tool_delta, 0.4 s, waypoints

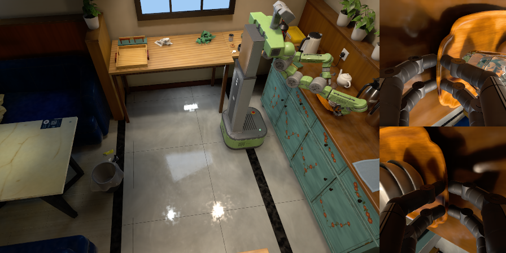R 1177 1421 1328, -5 81 58, 7 59 -81, 0, tips 19 -4 145, 18 13 145, -18 13 145, -18 -4 145. L 1167 1423 1580, 5 81 -58, 7 -58 -81, 1, tips 18 3 145, 18 -13 145, -18 -13 145, -18 3 145. Base. Camera 2312, 0 77 63, 100 0 0

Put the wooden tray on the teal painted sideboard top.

R500503505500500500499t500514492i499470482m499469481r499523487 L499497505500500500499t501488494i499529484m499531482r499476486 B500500500
